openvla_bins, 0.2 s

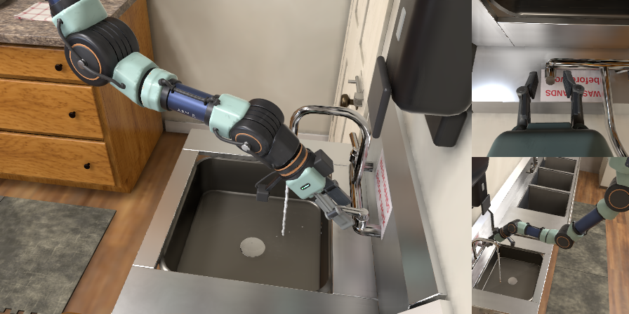R 197 97 783, 69 63 35, 12 -59 80, 47. Base. Camera 1572, 0 -78 -63

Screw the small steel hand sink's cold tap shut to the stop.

128 128 128 128 128 128 124 128 128 128
